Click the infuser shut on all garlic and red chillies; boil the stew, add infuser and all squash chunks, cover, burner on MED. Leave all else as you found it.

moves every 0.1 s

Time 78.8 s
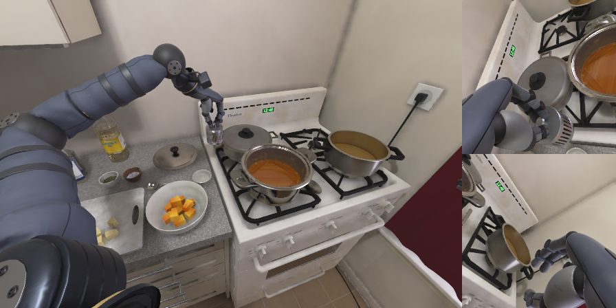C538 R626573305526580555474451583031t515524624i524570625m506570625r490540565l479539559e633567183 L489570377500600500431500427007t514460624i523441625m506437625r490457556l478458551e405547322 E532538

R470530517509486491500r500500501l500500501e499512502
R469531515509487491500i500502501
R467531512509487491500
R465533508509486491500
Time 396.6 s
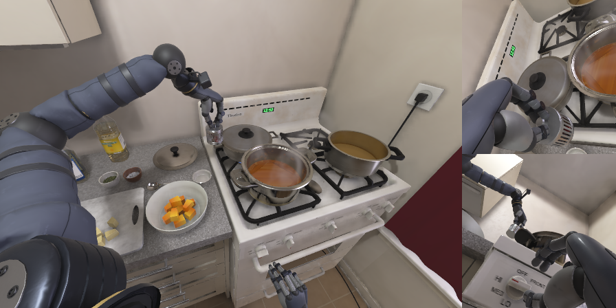C538 R537663302454499589502400500035t515522625i523572625m506572625r490540566l479539560e585631214 L489570377500600500431500427006t514461624i524441625m506438625r490457556l478458551e405547322 E532538

hold
hold
hold
hold
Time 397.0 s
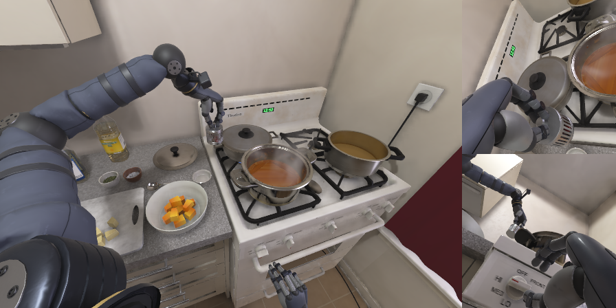C538 R537663302454499589502400500035t515522625i523572625m506572625r490540566l479539560e585631214 L489570377500600500431500427006t514461624i524441625m506438625r490457556l478458551e405547322 E532538

hold
hold
hold
hold
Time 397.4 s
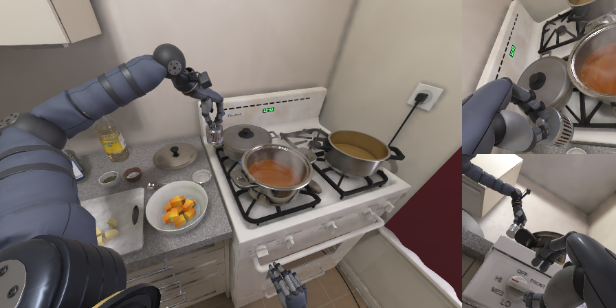C538 R537663302454499589502400500035t515522625i523572625m506572625r490540566l479539560e585631214 L489570377500600500431500427006t514461624i524441625m506438625r490457556l478458551e405547322 E532538

hold
hold
hold
hold
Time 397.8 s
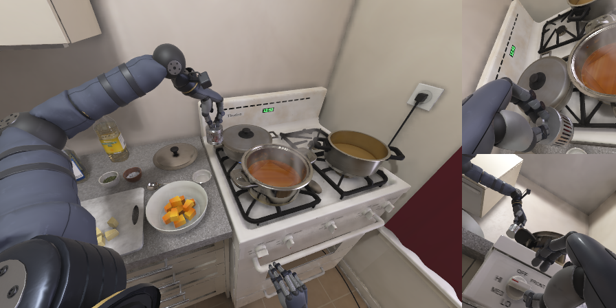C538 R537663302454499589502400500035t515522625i523572625m506572625r490540566l479539560e585631214 L489570377500600500431500427006t514461624i524441625m506438625r490457556l478458551e405547322 E532538

hold
hold
hold
hold
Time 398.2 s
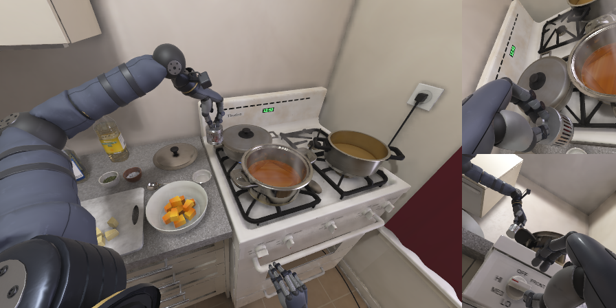C538 R537663302454499589502400500035t515522625i523572625m506572625r490540566l479539560e585631214 L489570377500600500431500427006t514461624i524441625m506438625r490457556l478458551e405547322 E532538

hold
hold
hold
hold
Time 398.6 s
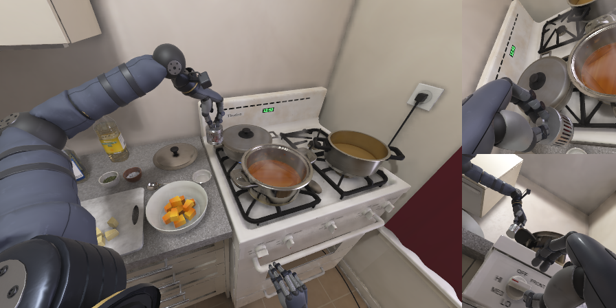C538 R537663302454499589502400500035t515522625i523572625m506572625r490540566l479539560e585631214 L489570377500600500431500427006t514461624i524441625m506438625r490457556l478458551e405547322 E532538

hold
hold
hold
hold
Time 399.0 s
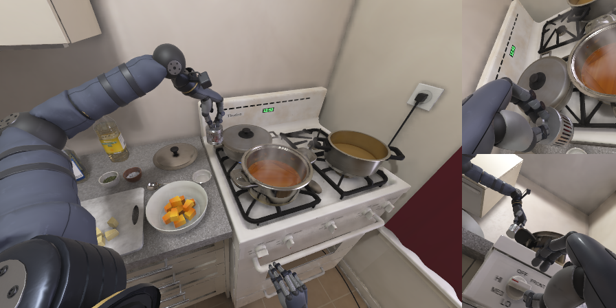C538 R537663302454499589502400500035t515522625i523572625m506572625r490540566l479539560e585631214 L489570377500600500431500427006t514461624i524441625m506438625r490457556l478458551e405547322 E532538

hold
hold
hold
hold
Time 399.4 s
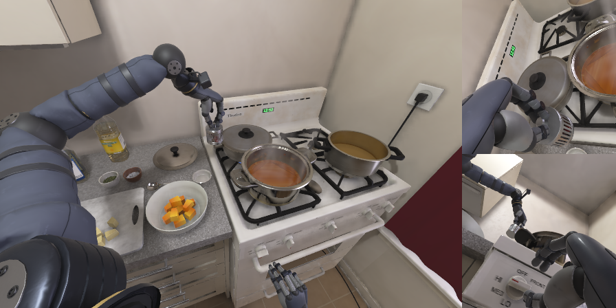C538 R537663302454499589502400500035t515522625i523572625m506572625r490540566l479539560e585631214 L489570377500600500431500427006t514461624i524441625m506438625r490457556l478458551e405547322 E532538

hold
hold
hold
hold
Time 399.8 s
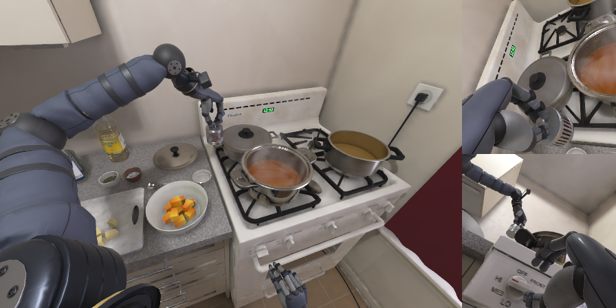C538 R537663302454499589502400500035t515522625i523572625m506572625r490540566l479539560e585631214 L489570377500600500431500427006t514461624i524441625m506438625r490457556l478458551e405547322 E532538

hold
hold
hold
hold
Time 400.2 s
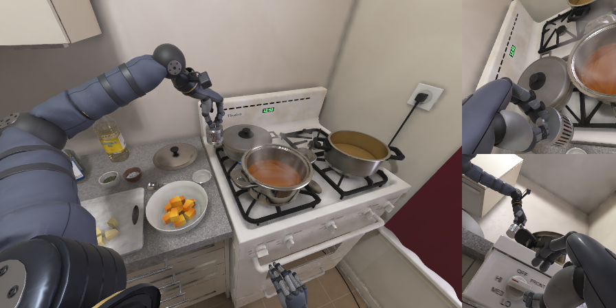C538 R537663302454499589502400500035t515522625i523572625m506572625r490540566l479539560e585631214 L489570377500600500431500427006t514461624i524441625m506438625r490457556l478458551e405547322 E532538

L521499493
L543500486
L553500483
L552499484
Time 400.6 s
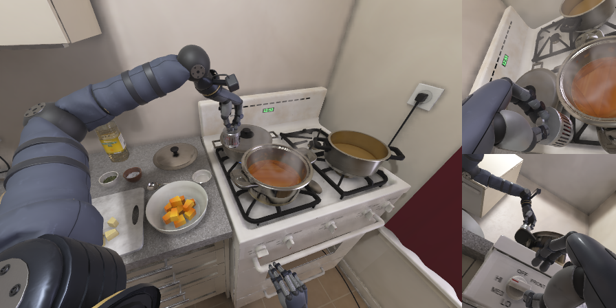C538 R537663302454499589502400500035t515522625i523572625m506572625r490540566l479539560e584631214 L506570371500600499431500427006t514461624i524441625m506438625r490457556l478458551e414545328 E532538

L550499484500499500500e535486517
L549500483
L549499483
L550500484
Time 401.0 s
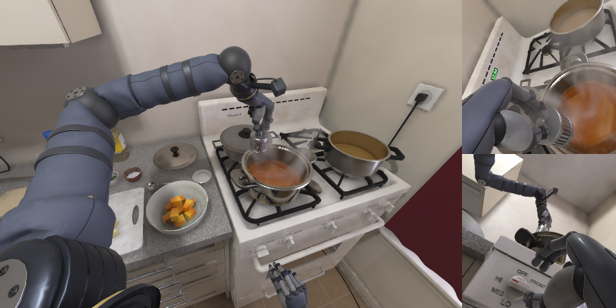C538 R537663302454499589502400500035t515522625i523572625m506572625r490540566l479539560e585631214 L528570364500600499432500427006t514461624i524441625m506438625r490457556l478458551e431540335 E532538

L550499484t503480492i498508497
L549501484e544489507
L545508485501499500500
L539516487
